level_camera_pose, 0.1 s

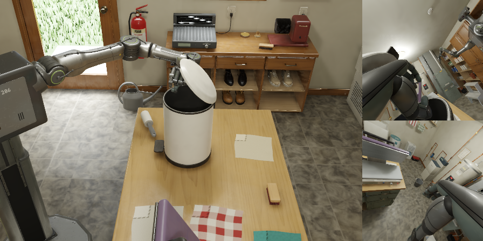R -690 766 476, 0 100 0, 69 0 -72, 114, tips 18 -13 147, 25 124 148, 5 125 149, -15 125 145, -33 123 122. L -39 948 1488, -33 58 -74, 16 81 57, 26, tips 19 -25 128, 20 -86 129, 8 -52 88, -12 -48 79, -26 -47 71. Camera 2253, 0 60 80, 100 -1 0
R328691369500600500569500428114t500500500i500500500m500500500r500500500l500500500 L490737622467558426516581557026t500500500i500500500m500500500r500500500l500500500

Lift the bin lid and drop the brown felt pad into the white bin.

R327691369 L481738621467558426516581557027
